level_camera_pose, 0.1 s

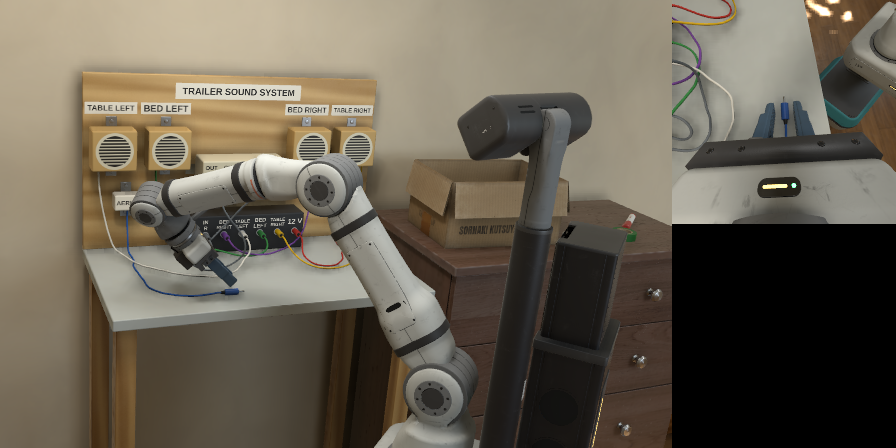R -164 644 1585, 65 71 26, 37 0 -93, 26. Base. Camera 686, 3 31 95, 100 -9 0
R459661646565571526537500407026 B500500500

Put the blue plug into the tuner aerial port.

R460665646565571526536500407026
